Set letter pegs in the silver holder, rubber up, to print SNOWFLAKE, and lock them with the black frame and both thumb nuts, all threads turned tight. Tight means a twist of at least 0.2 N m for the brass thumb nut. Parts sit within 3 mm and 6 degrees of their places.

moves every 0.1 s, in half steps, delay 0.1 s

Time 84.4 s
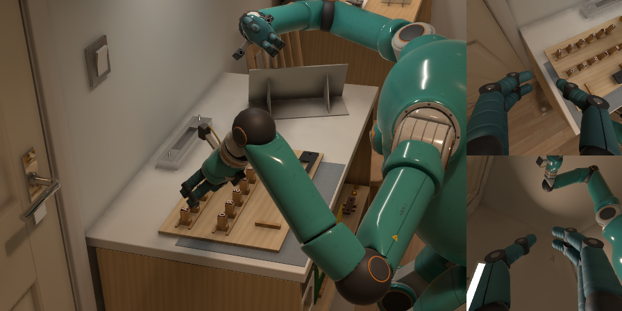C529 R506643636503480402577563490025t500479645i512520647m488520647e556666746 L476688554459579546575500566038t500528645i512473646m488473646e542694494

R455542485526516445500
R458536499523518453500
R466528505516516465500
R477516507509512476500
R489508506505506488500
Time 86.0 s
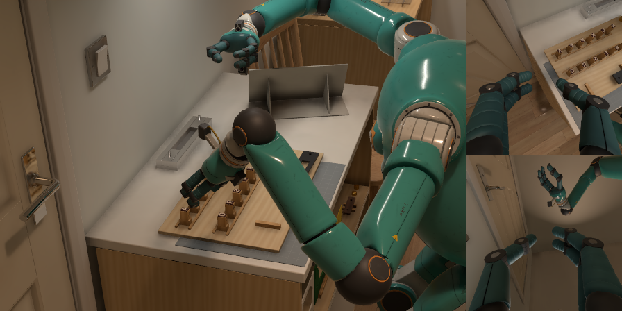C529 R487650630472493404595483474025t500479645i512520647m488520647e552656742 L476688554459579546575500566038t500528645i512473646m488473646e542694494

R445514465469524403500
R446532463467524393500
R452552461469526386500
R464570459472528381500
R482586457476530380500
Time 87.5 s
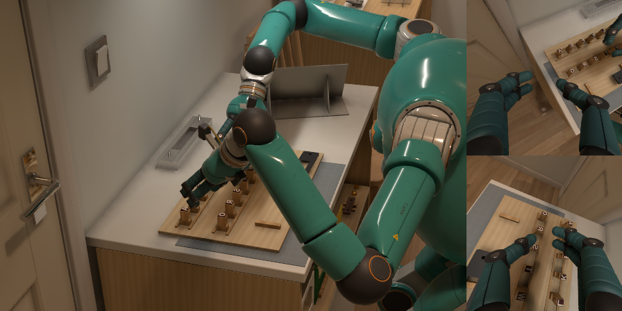C529 R491701607474570433405470506025t500479645i512520647m488520647e532657717 L476688554459579546575500566038t500528645i512473646m488473646e543694495

hold
R500500500500500500500
hold
R499502498
R499512498
R500524500
R501538502
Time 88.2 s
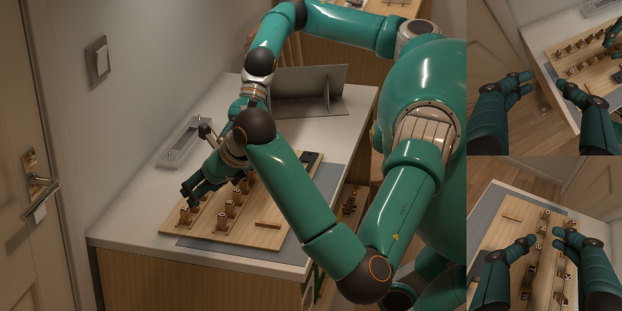C529 R492703607474571434405471506025t500479645i512520647m488520647e531658716 L476688554459579546575500566038t500528645i512473646m488473646e543694495

R500548500
R500542500
R500528500
R500514500
hold
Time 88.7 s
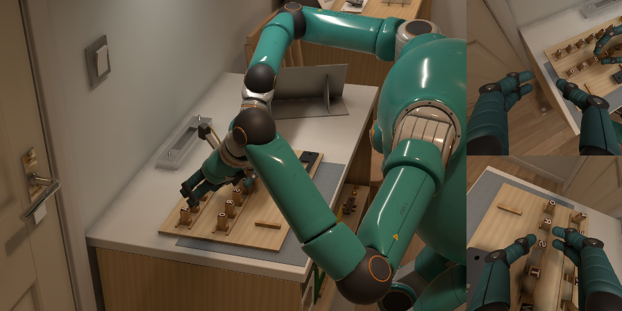C529 R492713607474571434405471506025t500479645i512520647m488520647e531663716 L476688554459579546575500566038t500528645i512473646m488473646e543694495

hold
hold
R500500500499500498500
hold
hold
R500512500e500496500
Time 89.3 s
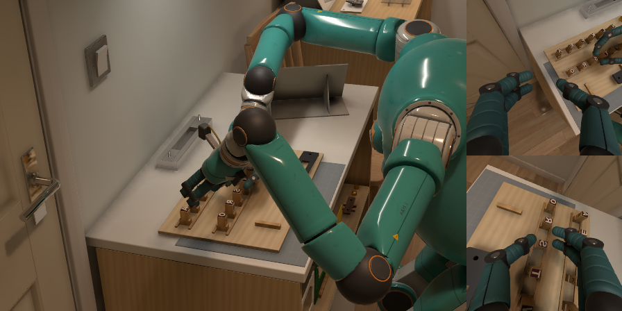C529 R491713607475571434404472506025t500479645i512520647m488520647e531664716 L476688554459579546575500566038t500528645i512473646m488473646e543694495

R500524500501502502500e497506497
R500528500e497514499
R500526500 L500498500
R500512500
hold
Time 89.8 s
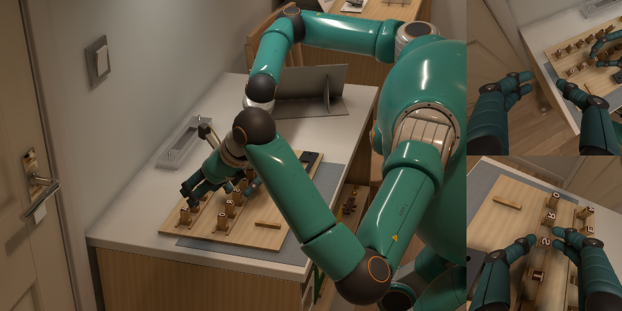C529 R491719607474571434405471507025t500479645i512520647m488520647e530666715 L476688554459579546575500566038t500528645i512473646m488473646e542694494

hold
Rt500504500i500496500m500496500
Rt500505500i500495500m500495500
Rt500505500i500495500m500495500
Rt500505500i500495500m500495500
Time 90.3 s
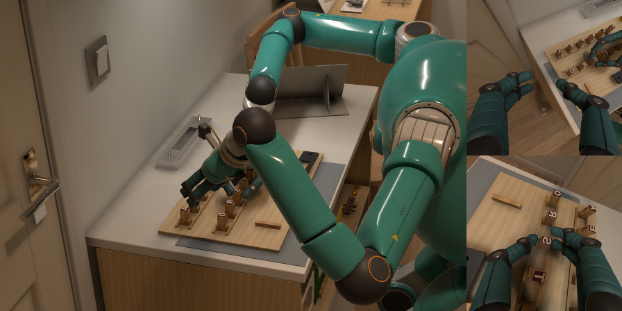C529 R491719607474571434405471507016t500483645i512516647m488516647e530666715 L476688554459579546575500566038t500528645i512473646m488473646e542694494

Rt500505500i500495500m500495500
Rt500501500i500499500m500499500
Rt500503498i500498499m500496498
Rt500504498m500495498
Rt500506498i500497499m500494498
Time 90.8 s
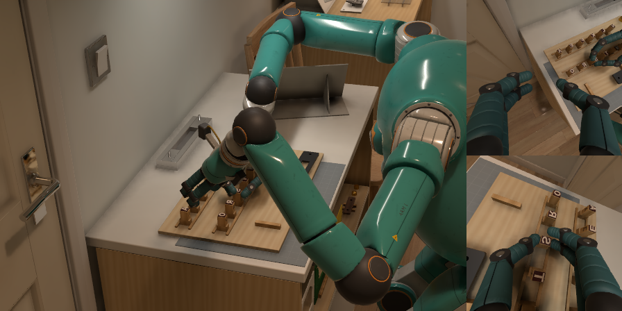C529 R491719607474571434405471507012t500485645i512512646m488515647e530666715 L476688554459579546575500566038t500528645i512473646m488473646e542694494

Ri500497499m500494498
hold
Rm500493498
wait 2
R500484500
R499464503
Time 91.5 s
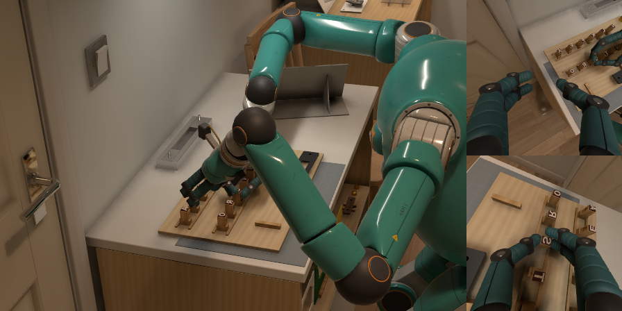C529 R491719607474571434405471507009t500487645i512509645m488515647e530665716 L476688554459579546575500566038t500528645i512473646m488473646e542694494

R494444514
R488436533502502499500
R478456562
R470484588503500497500
R465498600503500497500e537504555
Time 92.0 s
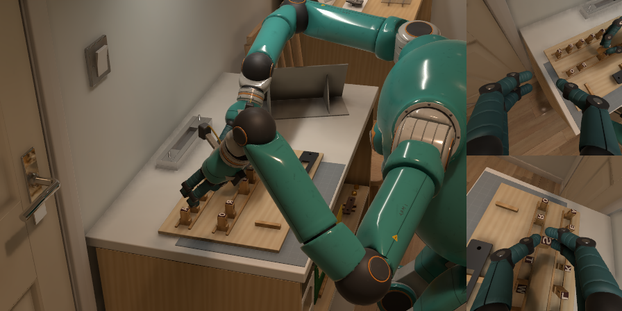C529 R488706617473571435405471507009t500487645i512509645m488515647e536660724 L476688554459579546575500566038t500528645i512473646m488473646e542694494

R465500600504500499500e538506553
R467502599504500499500e536506545
R467502599504500499500
R465498600504500499500
R465500600504500499500
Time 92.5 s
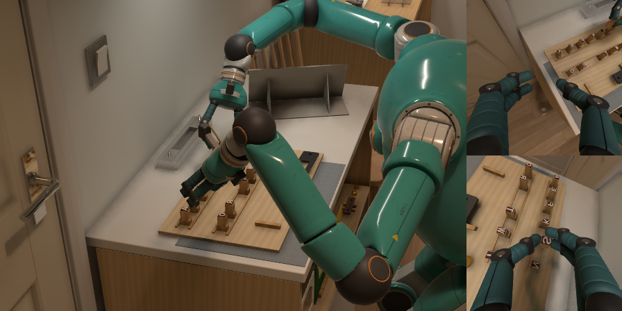C529 R478706645474574438404472507009t500487645i512509645m488515647e546662737 L476688554459579546575500566038t500528645i512473646m488473646e542694494

R465500600504502499500
R465502600504502499500
R465500600504500499500
R467500599504500499500e509498508
R465500600504502499500
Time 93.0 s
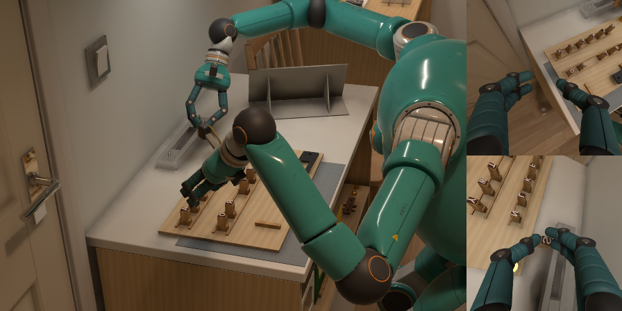C529 R470706670474576440404473506009t500487645i512509645m488515647e550665741 L476688554459579546575500566038t500528645i512473646m488473646e542694494

R466502597504502499500
R475522579504500499500
R481538559
R492544534
R498536513
